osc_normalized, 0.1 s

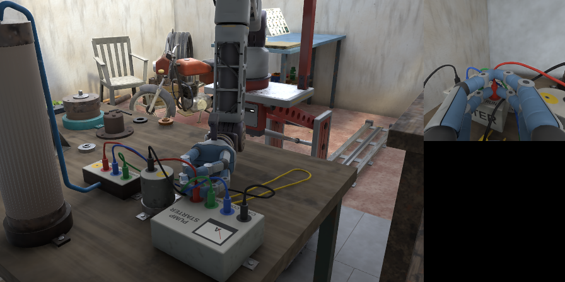R 970 334 87, 92 38 4, 38 -92 -1, 0, tips 19 -4 146, 18 5 146, -18 10 145, -18 -10 146. Camera 1405 703 395, -73 -57 -38, -61 80 -1

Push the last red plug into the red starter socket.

[-0.001, 0.000, 0.007, 0.000, 0.000, 0.000, 1.00, 0.000, 0.000, 0.000, 0.000, 0.000, 0.000, 0.000, 0.000, 0.000, 0.000, 0.000, 0.000]
